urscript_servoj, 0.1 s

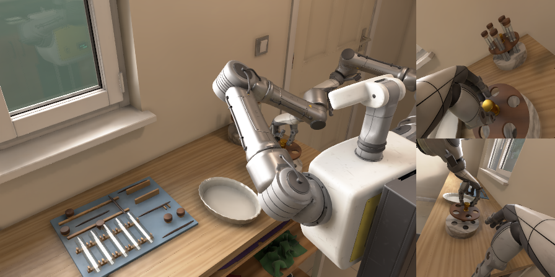R joints 60 84 -49 93 142 -76 -45, 559 -367 1025, -25 28 -93, 35 92 18, 104, tips 9 -10 133, 25 112 135, 6 113 135, -11 113 131. L joints 115 17 -94 114 81 -90 145, 510 -137 990, 0 -1 -100, -90 -43 1, 31, tips 15 -26 134, 25 -74 135, 7 -74 135, -11 -44 71. Torso joints 668. Base. Camera -424 741 1799, 73 -42 -54, -51 -86 -1
servoj([1.0391, 1.4745, -0.8625, 1.6217, 2.4793, -1.3199, -0.7896]) # right
rq_move(0) # right
set_thumb([0.009, -0.010, 0.133]) # right
set_index([0.025, 0.112, 0.135]) # right
set_middle([0.006, 0.113, 0.135]) # right
set_ring([-0.011, 0.113, 0.131]) # right
servoj([2.0075, 0.2975, -1.6430, 1.9874, 1.4151, -1.5640, 2.5354]) # left
rq_move(179) # left
set_thumb([0.015, -0.026, 0.134]) # left
set_index([0.025, -0.074, 0.135]) # left
set_middle([0.007, -0.074, 0.135]) # left
set_ring([-0.011, -0.044, 0.071]) # left
set_torso([0.668])
set_base([0.000, 0.000, 0.0000])

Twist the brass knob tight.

servoj([1.0400, 1.4744, -0.8622, 1.6230, 2.4790, -1.3190, -0.7879]) # right
set_middle([0.007, 0.113, 0.135]) # right
servoj([2.0196, 0.2192, -1.6120, 1.8477, 1.6162, -1.6860, 2.7451]) # left
rq_move(182) # left
set_thumb([0.015, -0.028, 0.134]) # left
set_middle([0.007, -0.074, 0.136]) # left
set_base([0.000, 0.000, -0.0004])
